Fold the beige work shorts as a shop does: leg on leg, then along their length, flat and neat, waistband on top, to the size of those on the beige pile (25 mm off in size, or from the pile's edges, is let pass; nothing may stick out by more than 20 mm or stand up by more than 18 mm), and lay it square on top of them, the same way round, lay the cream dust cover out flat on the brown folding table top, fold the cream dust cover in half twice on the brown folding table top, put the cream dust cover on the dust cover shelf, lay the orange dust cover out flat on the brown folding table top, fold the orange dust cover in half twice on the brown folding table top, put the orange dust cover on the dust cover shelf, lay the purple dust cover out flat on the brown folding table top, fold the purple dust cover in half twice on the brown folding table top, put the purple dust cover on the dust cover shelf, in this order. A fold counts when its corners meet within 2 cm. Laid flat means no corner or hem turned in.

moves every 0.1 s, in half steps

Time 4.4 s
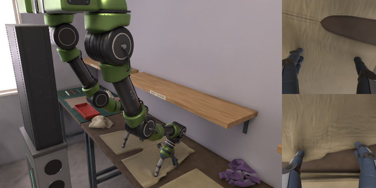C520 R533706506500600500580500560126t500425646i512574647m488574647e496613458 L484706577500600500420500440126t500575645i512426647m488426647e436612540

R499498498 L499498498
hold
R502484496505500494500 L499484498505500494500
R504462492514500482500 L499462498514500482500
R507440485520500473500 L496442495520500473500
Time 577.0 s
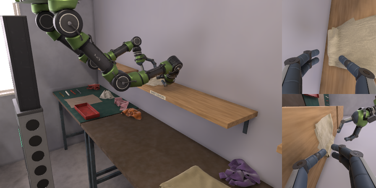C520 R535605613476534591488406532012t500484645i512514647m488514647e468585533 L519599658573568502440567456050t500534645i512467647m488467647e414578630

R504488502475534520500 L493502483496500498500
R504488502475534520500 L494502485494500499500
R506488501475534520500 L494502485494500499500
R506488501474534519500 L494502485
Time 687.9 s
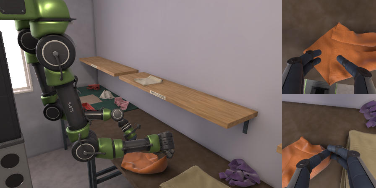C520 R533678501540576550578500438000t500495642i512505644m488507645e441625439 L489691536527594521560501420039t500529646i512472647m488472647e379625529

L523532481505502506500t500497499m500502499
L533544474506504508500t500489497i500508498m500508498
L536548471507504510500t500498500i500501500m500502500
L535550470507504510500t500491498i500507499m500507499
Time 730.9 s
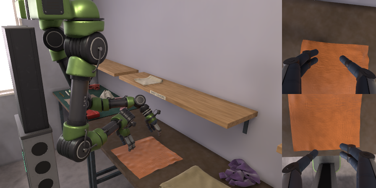C520 R477682528518598511558498419055t500463645i512535647m488535647e433623434 L522683570531593520555500416055t500536645i512465647m488464646e411623554

R479498505
hold
hold
hold
hold
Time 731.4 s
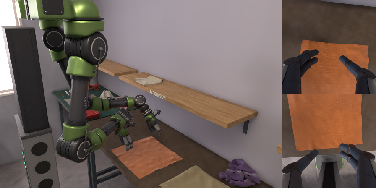C520 R475682528517598512555500416055t500463645i512535647m488535647e433622432 L522683571531593520555500416055t500536645i512465647m488464646e411623554

R498520501499500498500 L510516497503500500500
R500540503 L523536494504500502500
R502558506496500498500 L533552491504500502500
R502566506496500498500 L536560491505500504500
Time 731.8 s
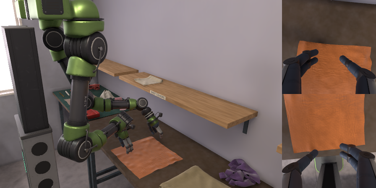C520 R476688529518598510555499416055t500463645i512535647m488535647e433623433 L526689570530593522555502416055t500536645i512465647m488464646e415621554

R502568506496500498500 L536562491505500504500
R501568504 L536562491505500504500
R501566504498500497500 L535560490507500503500
R499564506498500497500 L533558488
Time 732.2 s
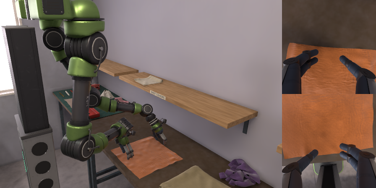C520 R476699530519598508555496416055t500463645i512535647m488535647e435624436 L532699569528593525555506417055t500536645i512465647m488464646e425617555

R500552503 L523548491504500502500
R498540501499500498500 L512536496
R497528500 L503526498
R497522500 L500520500
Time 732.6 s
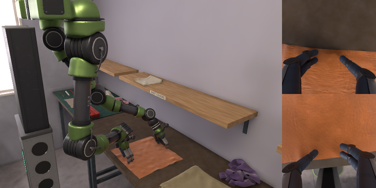C520 R476705530520598508555495416055t500463645i512535647m488535647e437624438 L534705568527593526555508417055t500536645i512465647m488464646e432613555

R497520500 L499518498
R500520500 L497518500
L497514500
hold
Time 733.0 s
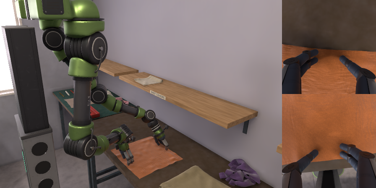C520 R476708530520598508555496416055t500464645i512535647m488535647e437624439 L534707568527593526555507417054t500536645i512465647m488464646e435612556

hold
R499504498
hold
Lt500502501
Rt500504501i500496500m500496500 Lt500497501i500504500m500504500
Rt500512500i500488500m500488500 Lt500488500i500512500m500512500
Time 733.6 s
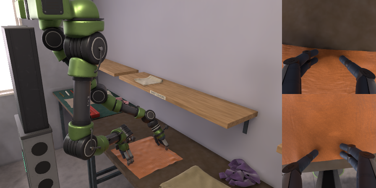C520 R476708530520598508555496416054t500464645i512535647m488535647e437624439 L534707568528593526555507417053t500535645i512465647m488465647e435612556

Ri500488500 Lt500488500i500512500m500512500
Rt500512500i500488500m500488500 Lt500487500i500512500m500512500
Rt500512500i500488500m500495500 Lt500488500i500512500m500512500
Rt500512500i500488500m500501500 Lt500489500i500512500m500512500
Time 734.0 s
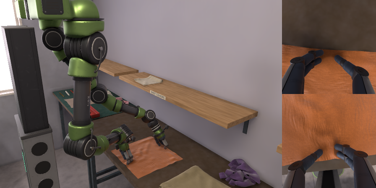C520 R476708530520598508555495416030t500477646i512521647m488527647e437624439 L534707568527593526555508417027t500521646i512479647m488474647e435612556

Rt500502499i500498499m500496499 Lt500494500i500506500m500513500
Rt500504498i500497498m500490498 Lt500499499i500501499m500502499
Rt500506497i500495498m500487498 Lt500495498i500504498m500505498
Rt500507498 Lt500492497i500506498m500508497
